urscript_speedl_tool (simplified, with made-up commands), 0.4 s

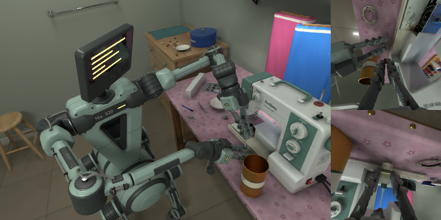R 218 653 535, 77 54 34, -40 0 92, 29. L 221 551 538, 28 89 -36, 78 0 62, 6. Camera 1445, -8 60 80, 99 14 0

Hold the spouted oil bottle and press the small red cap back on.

right: speedl(in_tool([0.000, 0.000, 0.000, 0.00, 0.00, 0.00]), a=5)
right: rq_move(195)
left: speedl(in_tool([0.004, 0.000, 0.007, 0.00, 0.00, 0.00]), a=5)
left: rq_move(255)
